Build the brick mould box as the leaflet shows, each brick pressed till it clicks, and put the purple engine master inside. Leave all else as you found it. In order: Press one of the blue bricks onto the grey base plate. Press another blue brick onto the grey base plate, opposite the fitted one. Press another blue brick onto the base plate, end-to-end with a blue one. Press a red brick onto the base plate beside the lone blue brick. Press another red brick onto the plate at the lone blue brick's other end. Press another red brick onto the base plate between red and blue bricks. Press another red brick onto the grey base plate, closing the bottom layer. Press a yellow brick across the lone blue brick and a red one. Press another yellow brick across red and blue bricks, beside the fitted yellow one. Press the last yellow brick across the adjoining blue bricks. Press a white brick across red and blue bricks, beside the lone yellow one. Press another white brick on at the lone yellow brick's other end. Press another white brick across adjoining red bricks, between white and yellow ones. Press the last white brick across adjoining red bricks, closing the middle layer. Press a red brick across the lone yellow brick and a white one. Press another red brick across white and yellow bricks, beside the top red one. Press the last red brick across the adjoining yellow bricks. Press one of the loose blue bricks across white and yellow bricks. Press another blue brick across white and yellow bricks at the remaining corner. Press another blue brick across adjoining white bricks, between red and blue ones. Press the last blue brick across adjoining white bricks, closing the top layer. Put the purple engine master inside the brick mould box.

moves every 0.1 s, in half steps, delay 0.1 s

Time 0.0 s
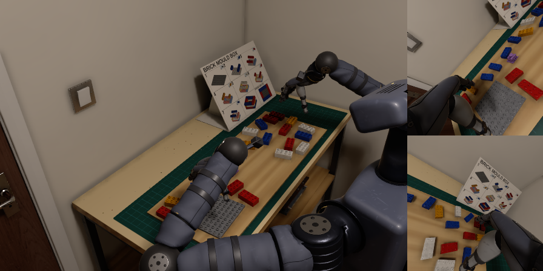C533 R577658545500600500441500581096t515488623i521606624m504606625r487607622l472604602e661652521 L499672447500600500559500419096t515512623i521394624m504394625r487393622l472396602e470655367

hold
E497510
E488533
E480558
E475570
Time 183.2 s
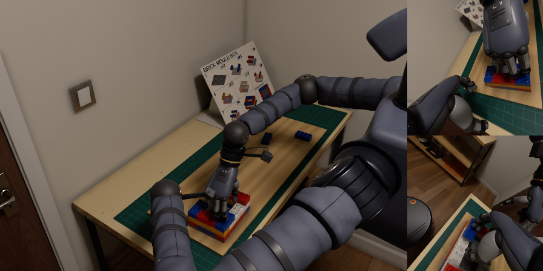C533 R511682437512598518445522419050t515517624i524583626m507582628r490540567l479539559e575621502 L473681423500600500513500401076t515499624i524408626m506408625r490460566l478461560e490626321

Ri500494499m500495498
hold
Ri500498500
R503500503t500498500i500501500m500501499
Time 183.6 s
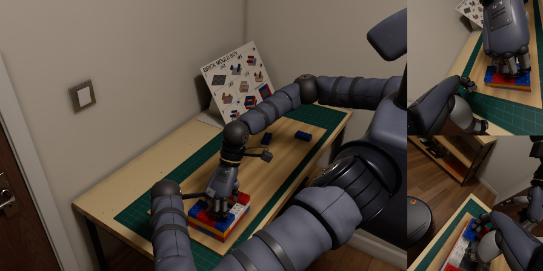C533 R511682437513598518445522419045t515517624i524577625m507577626r490540567l479539559e575621502 L473681423500600500513500401076t515499624i524408626m506408625r490460566l478461560e490626321

R509500511
R517500526499500501500
R529500542
R543500560497500503500
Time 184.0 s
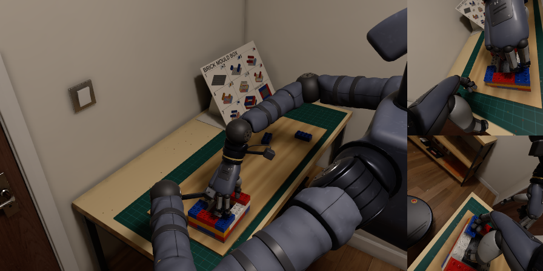C533 R514682443512598518445521419048t515515624i524578625m507578625r490540567l479539559e580621506 L473681423500600500513500401076t515499624i524408626m506408625r490460566l478461560e490626321

R556500579496500502500
R568500598496502502500e599494566
R579500613495502503500
R587500622495500503500
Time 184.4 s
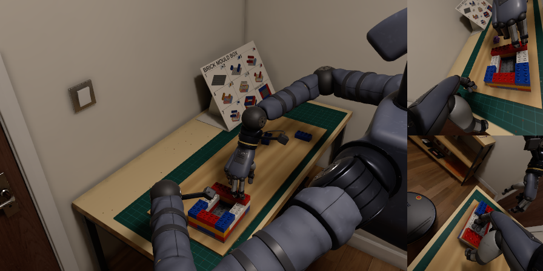C533 R531682466509599513444516419048t515515624i524578625m507578625r490540567l479539559e601621520 L473681423500600500513500401076t515499624i524408626m506408625r490460566l478461560e490626321

R591500629495500503500
R591500632495502503500e639488530
R593502630493502502500e630484516
R590500631
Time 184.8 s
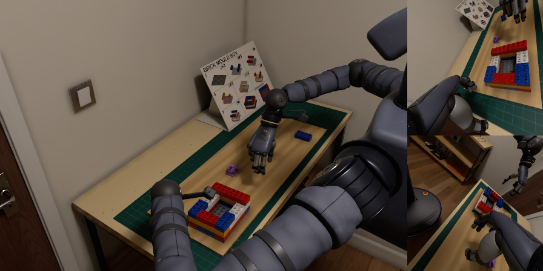C533 R548682491506599509442511419048t515515624i524578625m507578625r490540567l479539559e632619527 L473681423500600500513500401076t515499624i524408626m506408625r490460566l478461560e490626321

R590500631496500502500
R590500631495500503500
R591502632495502503500
R590502631495502503500e559484488
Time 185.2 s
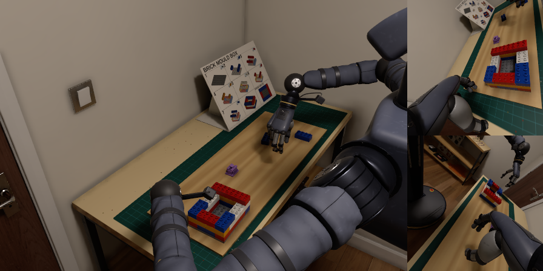C533 R568682520503600505441506419048t515515624i524578625m507578625r490540567l479539559e653617525 L473681423500600500513500401076t515499624i524408626m506408625r490460566l478461560e490626321

R588500627495500503500e541486491
R581500617496500502500e525490493
R571502601496500502500
R558512586
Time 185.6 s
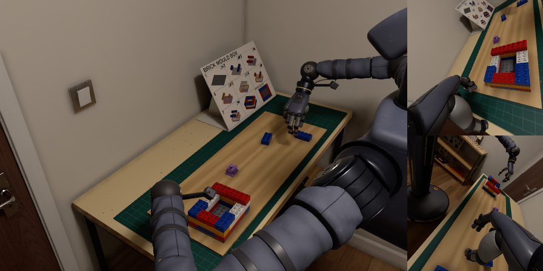C533 R588682548500600501441501419048t515515624i524578625m507578625r490540567l479539559e660615524 L473681423500600500513500401076t515499624i524408626m506408625r490460566l478461560e490626321

R547536568500500500500
R533552548500500500500
R522560530500500500500
R509548516
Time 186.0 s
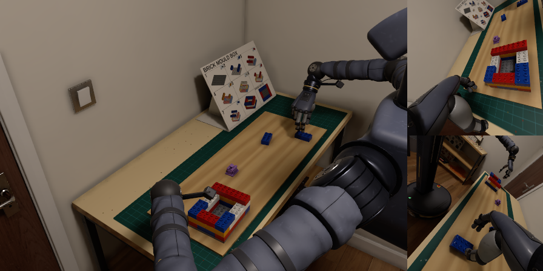C533 R594691557500600500441500420048t515515624i524578625m507578625r490540567l479539559e656620524 L473681423500600500513500401076t515499624i524408626m506408625r490460566l478461560e490626321

R503524505
hold
hold
hold
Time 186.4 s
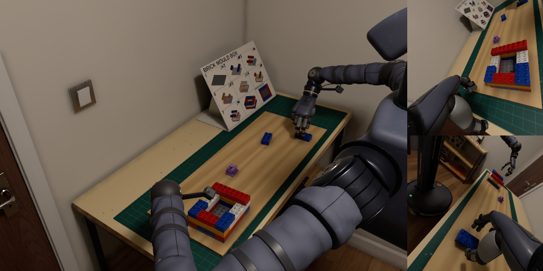C533 R594695557500600500441500420048t515515624i524578625m507578625r490540567l479539559e655621524 L473681423500600500513500401076t515499624i524408626m506408625r490460566l478461560e490626321

hold
R500516500t500505500i500495500m500495500
R500530500
R499528499t500505500i500495500
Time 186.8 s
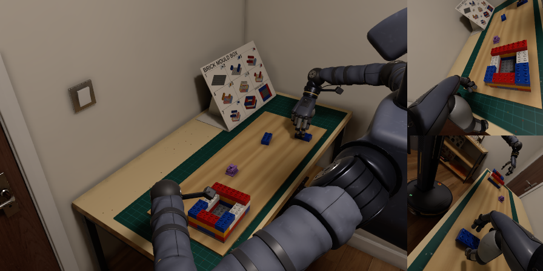C533 R594698557500600500441500420041t515518624i524575625m507574625r490540567l479539559e653623524 L473681423500600500513500401076t515499624i524408626m506408625r490460566l478461560e490626321

R500516500t500504500i500495500m500496500
R500506500t500504500i500495500m500496500
Rt500504500i500495500m500496500
Rt500504500i500495500m500496500
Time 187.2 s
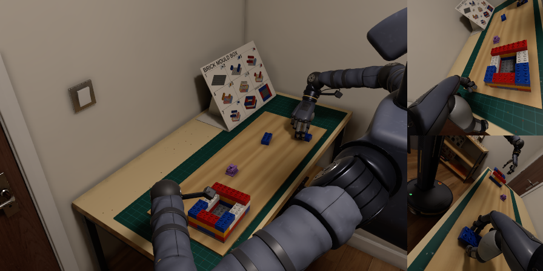C533 R594700557500600500441500420031t515523624i524569625m507570625r490540567l479539559e653624524 L473681423500600500513500401076t515499624i524408626m506408625r490460566l478461560e490626321

R499494499t500504500i500495500m500496500
R494462492500504500500t500499500i499500500m500496500
R488426481500508500500t500506499i499497499m500498500r500500499e535462499
R477418463500514500500t502519495i498491497m499494497r500500497l500501498e540460498
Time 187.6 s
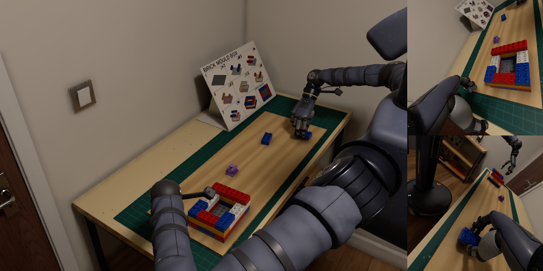C533 R593692556500600501438500421029t515523625i524567626m507567625r490540566l479539559e657620524 L473681423500600500513500401076t515499624i524408626m506408625r490460566l478461560e490626321

R463430443497522500500t503530490i498486496m499489495l501500497e542466492
R446450422499530501500t503532488i498484495m499487494r500500497l501500497
R434470406500538500500t503531489i498483495m500486495r500500497l501501498
R421486387500544500500r500500497l501500498
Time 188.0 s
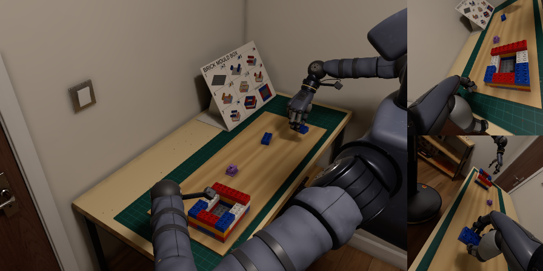C533 R582681539500600501423501437026t515526624i523567625m506567625r490540563l479539556e665614522 L473681423500600500513500401076t515499624i524408626m506408625r490460566l478461560e490626321

R412496376499548501500r500500497l500500498
R419500383499546501500r500500497l500500498
R427500395499542501500e471498512
R431500404499538501500r500501497l500501498e457506515
